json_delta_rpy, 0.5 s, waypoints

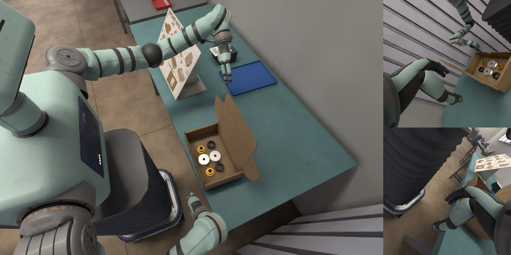R 292 -217 842, -2 -8 -100, -4 100 -8, 60, tips 13 3 105, 18 75 106, 4 76 106. L 556 154 1079, 11 -38 -92, 30 89 -33, 60, tips 13 -3 104, 18 -76 105, 4 -76 105. Base. Camera 277 -294 1589, 14 48 -87, 94 -33 -3

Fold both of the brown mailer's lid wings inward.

{"right": {"position": {"x": 86.0, "y": 16.2, "z": 106.9}, "rotation": {"roll": 15.2, "pitch": -11.3, "yaw": 8.8}, "thumb": {"thumb_x": 0.0, "thumb_y": -0.2, "thumb_z": 0.0}, "index": {"index_x": 0.0, "index_y": 0.2, "index_z": 0.0}, "middle": {"middle_x": 0.0, "middle_y": 0.2, "middle_z": 0.0}}, "left": {"position": {"x": -34.5, "y": 33.1, "z": -42.3}, "rotation": {"roll": -4.4, "pitch": -10.1, "yaw": -12.1}, "thumb": {"thumb_x": 0.1, "thumb_y": -0.1, "thumb_z": 0.0}, "index": {"index_x": -0.3, "index_y": 0.6, "index_z": -0.2}, "middle": {"middle_x": 0.0, "middle_y": -0.2, "middle_z": 0.0}}, "base": {"forward": 0.1, "left": -0.1, "turn_left": 0.0}}
